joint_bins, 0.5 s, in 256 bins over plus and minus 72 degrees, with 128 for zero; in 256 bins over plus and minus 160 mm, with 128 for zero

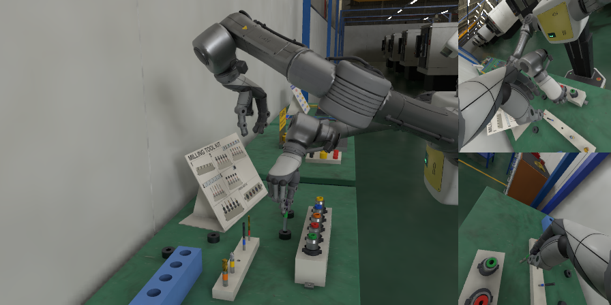R joints 75 15 -64 106 55 -73 38, 528 219 199, 1 0 -100, 43 90 1, 0, tips 17 40 135, 18 60 136, 7 48 68, -11 47 60. L joints 98 65 -65 76 142 -104 -72, 610 262 425, 0 0 -100, 51 86 0, 32, tips 15 -27 134, 26 -75 136, 7 -75 135, -11 -43 71. Torso joints 763. Base. Camera 398 1244 627, 26 -93 -25, -97 -26 -2

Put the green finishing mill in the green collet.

128 127 128 147 124 116 146 0 128 128 128 128 128 128 128 128 128 128 128 128 128 128 128 128 128 128 128 78 128 128 128 128 128 128 128 128 128 128 128 128 128 128 128 128
